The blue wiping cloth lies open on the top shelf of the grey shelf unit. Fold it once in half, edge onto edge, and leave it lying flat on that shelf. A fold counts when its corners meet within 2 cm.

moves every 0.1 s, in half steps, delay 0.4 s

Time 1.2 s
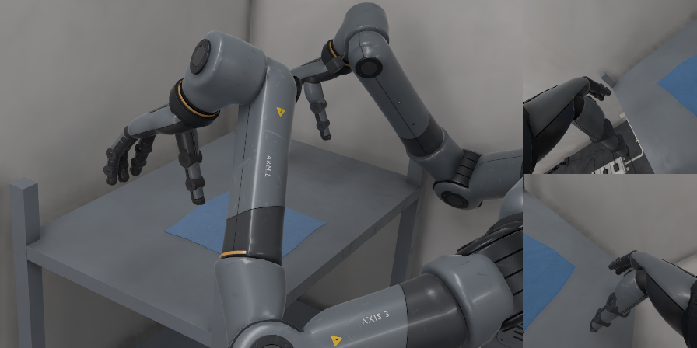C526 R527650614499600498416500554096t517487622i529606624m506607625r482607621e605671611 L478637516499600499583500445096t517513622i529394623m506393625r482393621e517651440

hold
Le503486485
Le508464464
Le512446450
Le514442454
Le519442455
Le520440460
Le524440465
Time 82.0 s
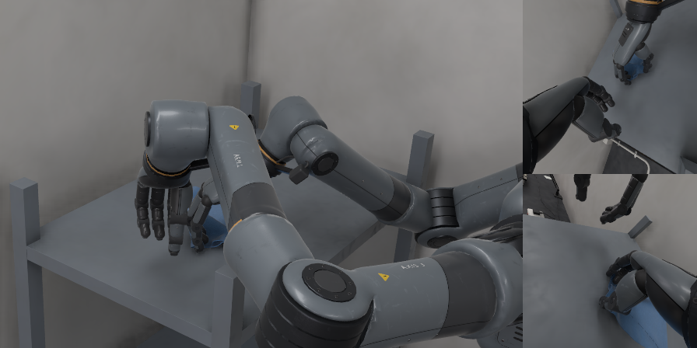C526 R499677553501600498401501490042t517524623i527587625m506578624r484582623e591679587 L481661522501600491528491404036t517479624i526427625m506427625r485427621e526622423

Rm500506501r500505499
Rm500506501r500505499
Rm500506501r500504500
Rm500506500
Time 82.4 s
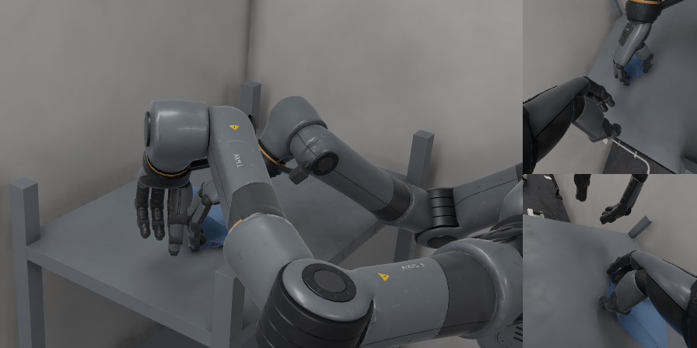C526 R499677553501600498401501490046t517524623i528592625m506582624r484586622e591679587 L481661522501600491528491404036t517479624i526427625m506427625r485427621e526622423

Rm500506500
Rm500506500
hold
hold
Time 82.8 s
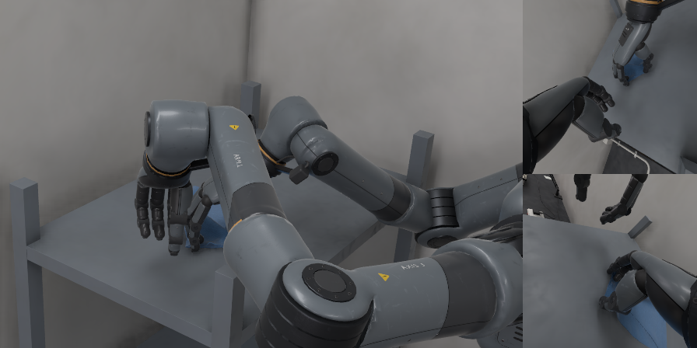C526 R499677553501600498401500490049t517524623i528592625m506586624r483592621e591679587 L481661522501600491528491405036t517479624i526427625m506427625r485427621e526622423

hold
R502506501499500504500
R502502501497500515500
R504500501497500522500
R506500502497500522500m500502500
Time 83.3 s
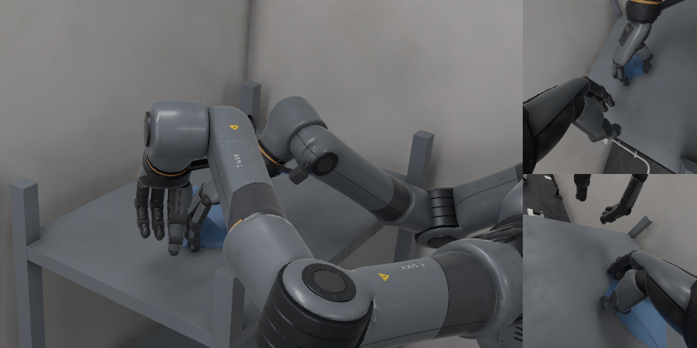C526 R499677553501600498401501490050t517524623i528592625m506590623r483593621e591679587 L481661522501600491528491405036t517479624i526427625m506427625r485427621e526622423

R503492502497500515500
R502484501
R497474501502500494500
R498502499500500500500m500501501
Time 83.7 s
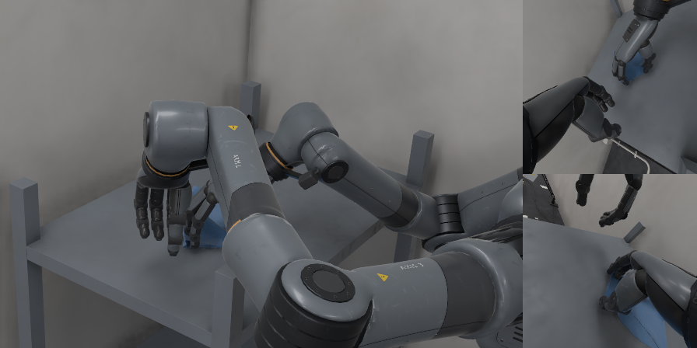C526 R499676553487599496401487490051t517525623i528592625m506593624r483593621e597684588 L481661522501600491528491405036t517479624i526427625m506427625r485427621e526622423

hold
hold
hold
hold
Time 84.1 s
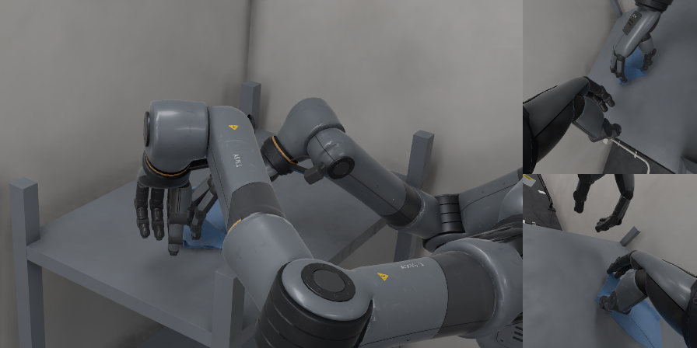C526 R499674553486599496402485490052t517524623i528592625m506594624r483593621e596683588 L481661522502600491528491405036t517479624i526427625m506427625r485427621e526622423

Rt500496501m500498500r500499500
R498488499502502497500i499494500m500492500r501493500
R499472502505506493500t500497500i499490499m500488499r501489500
R503466514505510489500m500488500r501489500 L503500502
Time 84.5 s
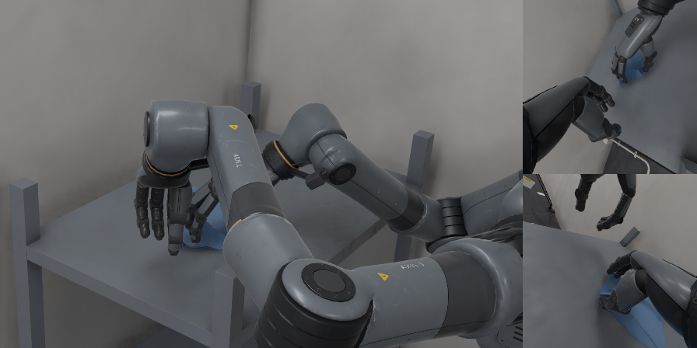C526 R499675554485599495402484490053t517524623i528592625m506595625r483593621e597684588 L481661522501600491528491405036t517479624i526427625m506427625r485427621e526622423

R505472528506512487500i499490500m500488500r501489500 L505502506
R510480548507512486500t500497500i500497500m500496500r500495500 L510504514499500502500
R514488565509514484500t500503500i500498500m500501500r500496500 L514506522497500505500
R516496576511516484500t500498500i500498500m500498500 L523510533495502507500
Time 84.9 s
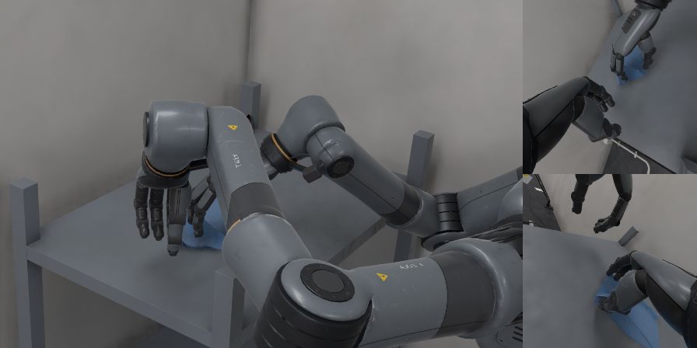C526 R499670555489599498401489493046t517521624i527583624m506584624r484583621e593680588 L481661522501600491528491405036t517479624i526427625m506427625r485427621e526622423

R517500585511516484500t500501500i500495500m500495500r500496500 L531512540495502507500
R517506585509514484500m500495500 L538518550497500505500
R518508583507512486500i500499500m500500499 L542524558498500506500
R516514576507512486500t500506499i500498500m500499500 L545530562497502508500
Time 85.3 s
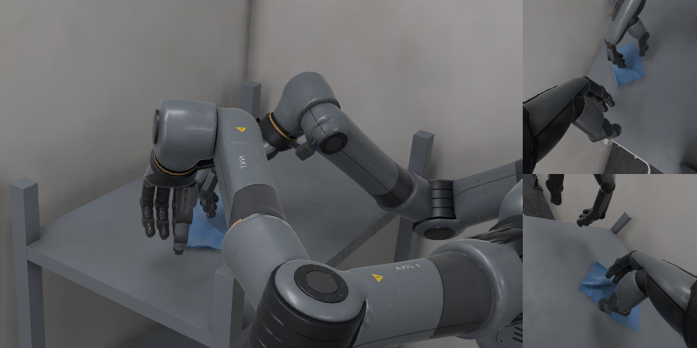C526 R501668565499600504400499502042t517521624i526579625m506580625r485577621e591677591 L483662525499599490529490405036t517479624i526427625m506427625r485427621e524623424

R512518567508512488500t500501500i500499500 L544532559494502508500
R510518548507508490500t500504499i500496499m500498500 L538530550495500507500
R507514532505506493500t500497500i500499500m500498500 L531530540498500506500
R504508515 L521526526
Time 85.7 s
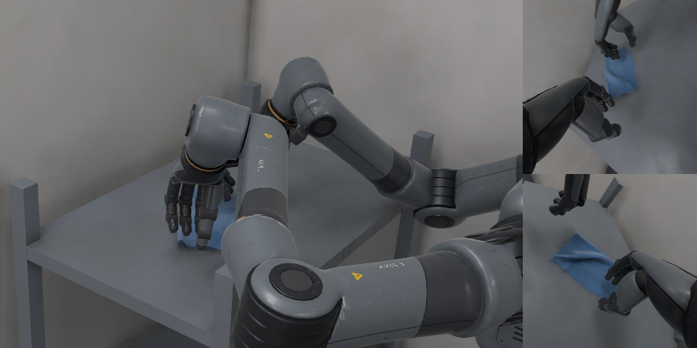C526 R506669584511599510401510512038t517520624i526575625m506576624r485574621e593674596 L491666536495599487528489405036t517479624i526427625m506427625r485427621e520627430

R501506503 L513520513
L505512506
hold
L500500500
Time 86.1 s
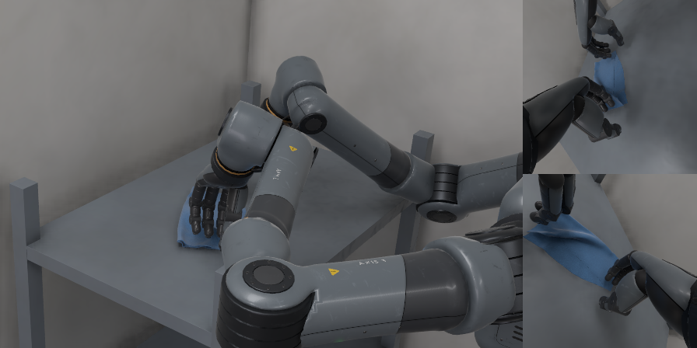C526 R508673594518598513403515519035t517522623i526573624m506573624r485574621e595673600 L499673547490598484529488405036t517479624i526427625m506427625r485427621e514634441

hold
hold
R503504499 L498504496
R503510499 L493510493
R502512501 L493512495
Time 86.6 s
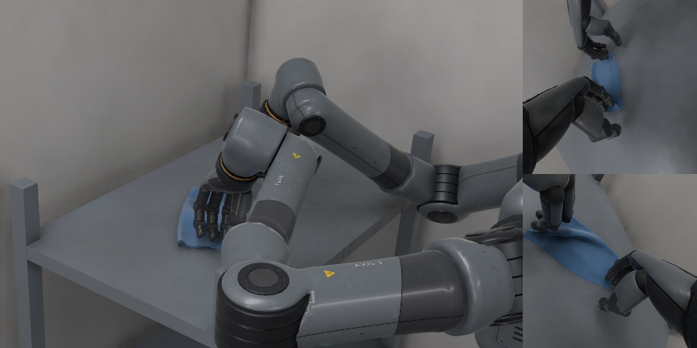C526 R508673593518598513403515519036t517521623i526573625m506573624r485574621e595673600 L499675548490598485528488405036t517479624i526427625m506427625r485427621e514635442

R500512500 L497512498
R502510501 L500510500
R502506501 L500506500
L501506498
hold
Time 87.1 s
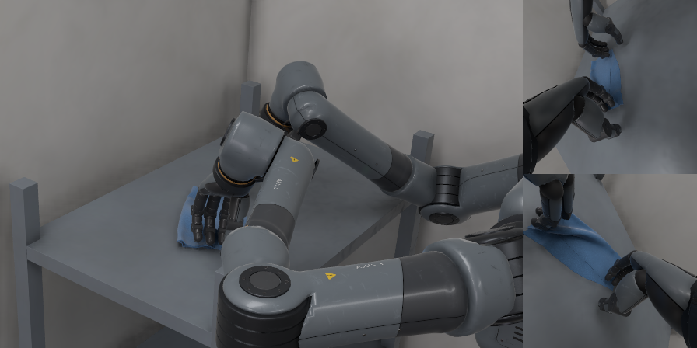C526 R508675593518598513403515519036t517521623i526573625m506573624r485574621e596674600 L498677547490598485529488405036t517479624i526427625m506427625r485427621e514635441

hold
hold
hold
hold
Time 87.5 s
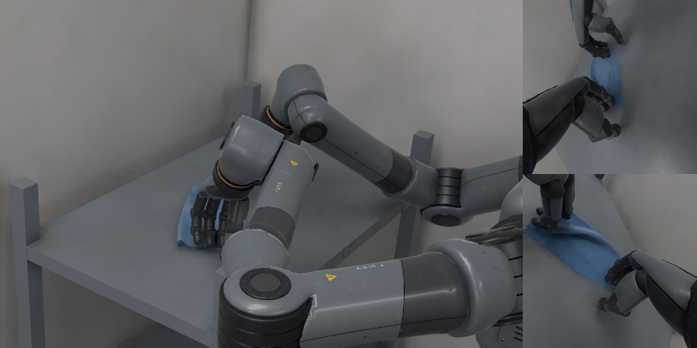C526 R508676593517598513403515519036t517521623i526573624m506573624r485574621e597675600 L499678547490598485528489405036t517479624i526427625m506427625r485427621e515636440

R501502503
R500502507
R501502513
R501500516
R501500516
R501500516
R501500516
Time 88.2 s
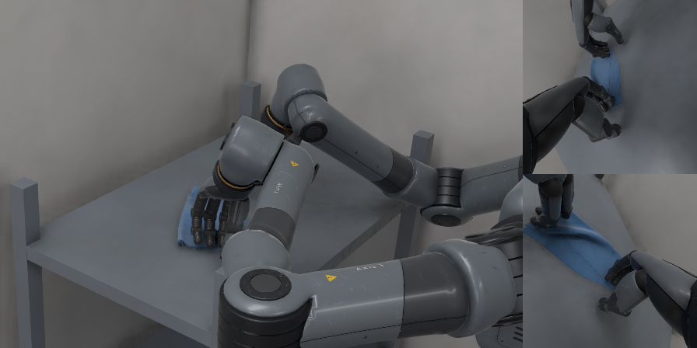C526 R508676594517598513403515519036t517521623i526573624m506573624r485574621e597675600 L499678547490598485528489405036t517479624i526427625m506427625r485427621e515636440

R500500514 Li500499500
R500500510
hold
hold
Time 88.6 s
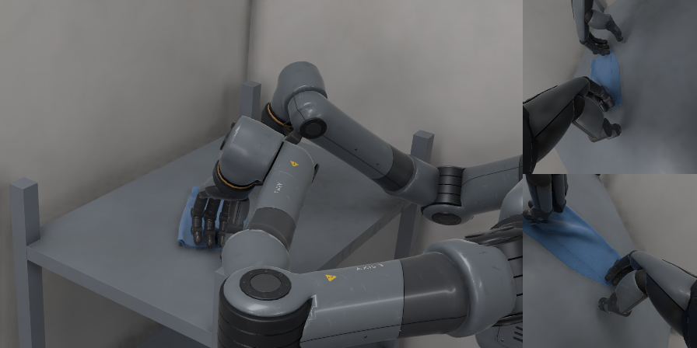C526 R509676597518598513403515519036t517521623i526573625m506573624r485574621e598675601 L499678547490598485528489405036t517479624i526427625m506427625r485427621e515636440

hold
R498496499 L498500499
R498488499 L498492499
R500476500 L500478500
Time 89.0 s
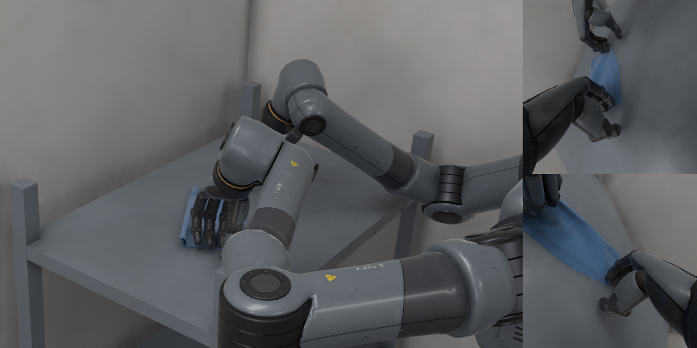C526 R509676599518598513403515519036t517521623i526573625m506573624r485574621e598674602 L499678547490598485528489405036t517479624i526427624m506427625r485427621e515636440

R500466500 L500466500
R500466500 L502466501
hold
L500494500
R502500501
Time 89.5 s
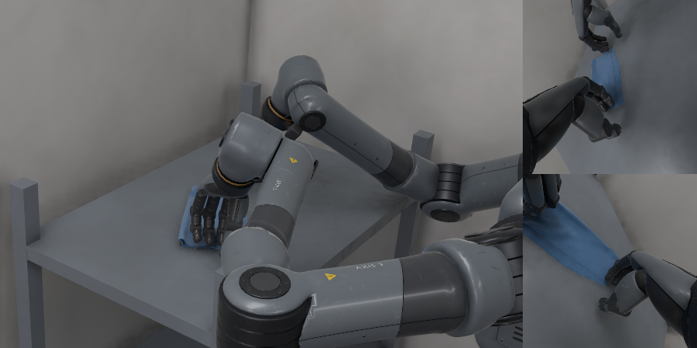C526 R509672599518598513403515519036t517521623i526573625m506573624r485574621e596672602 L498675547490598485528488405036t517479624i526427625m506427625r485427621e514634441

hold
R500490500t500494500i501506500m500506500r500505500 L499490494t500505500i500495500m500495500r500495500
R498468496t500489500i501511500m500512500r499511500 L496468485t500511500i501490500m500489500r499489500
R495444494t500484500i501516500m500516500r499513500 L494446474t500516500i501485500m500484500r499486500
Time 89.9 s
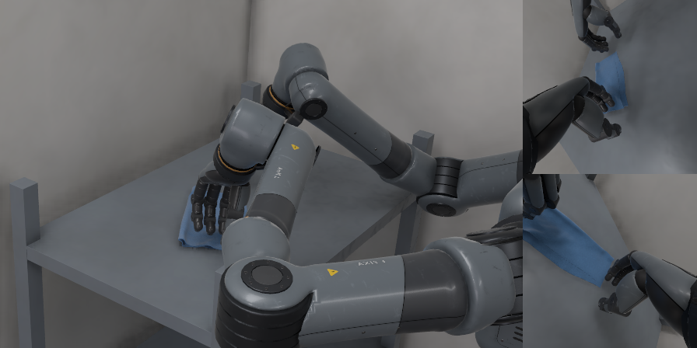C526 R509669599518598513403515519036t517521623i526573625m506573624r485574621e595671602 L498671547490598485528488405036t517479624i526427625m506427625r485427621e514633441

R494432491t500482500i502517500m500517500r499515500 L490432464t500518500i502483500m500482500r499484500
R493430493t500483501i502518500m500518500r498518499 L489430463t501515501i502483500m500482500r498483500
R495436494t500485500m500517500r498518499 L490436469t500517499i501486500m500482500r499485500
R495452497t500488498i501511498m500512500r499511500 L493454478498500499500t500513498i501491500r499486500
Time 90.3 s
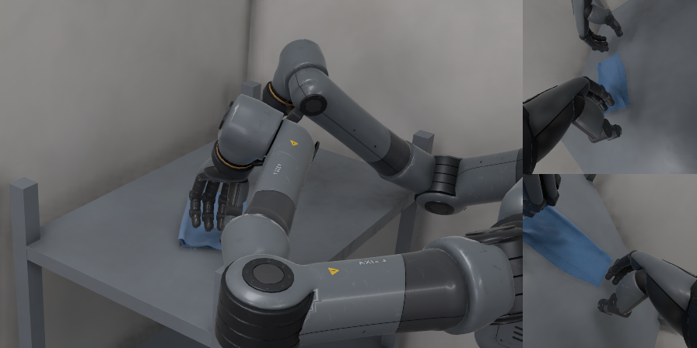C526 R509666599518598513403515519046t517516623i526578625m506578624r485578622e594669602 L498668546490598485528488405045t517484624i526422625m506423625r485422621e515632440

R498476499r499506500 L497478491i501494499
Rr500503500
Rm500501500 L499500502i500497499m500499500
hold
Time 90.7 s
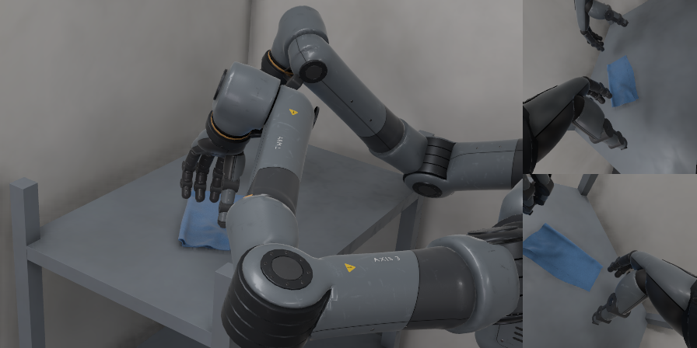C526 R507651597518598513403515519090t517494624i528600625m506600625r483600621e588661601 L496654538490598485528489405088t517505624i528400625m506400625r483401621e517626435

hold
hold
hold
hold
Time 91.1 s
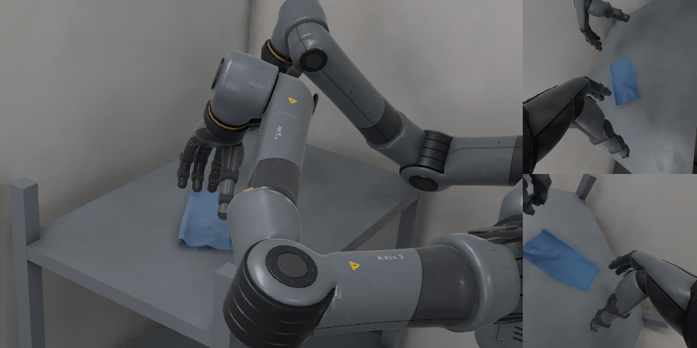C526 R507648597518598513403515519096t517488622i529606623m506606625r482606621e586658601 L495651537490598484528488405096t517513622i529395624m506394625r482393621e518624435

hold
hold
hold
hold
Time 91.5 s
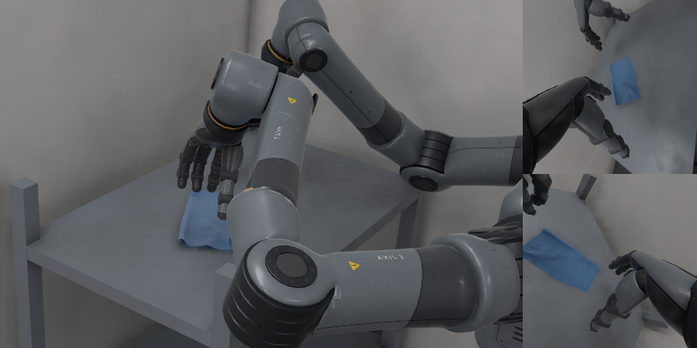C526 R507648597518598513403515519096t517487622i529606623m506607625r482607621e586658601 L495651537490598484528488405096t517513622i529394623m506393625r482393621e518624435

hold
hold
hold
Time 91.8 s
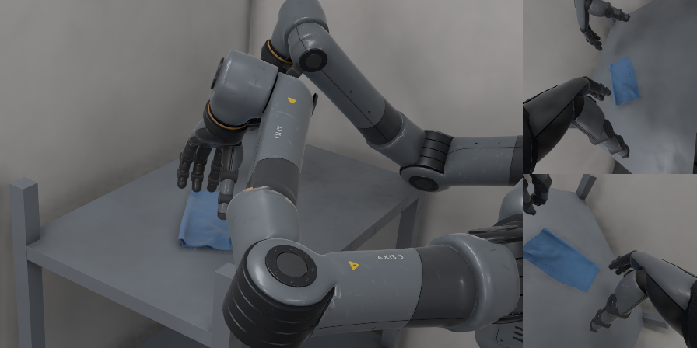C526 R507649597518598513403515519096t517487622i529606623m506607625r482607621e586658601 L495651537490598484528488405096t517513622i529394623m506393625r482393621e518624435

hold
hold
hold
hold
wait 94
done
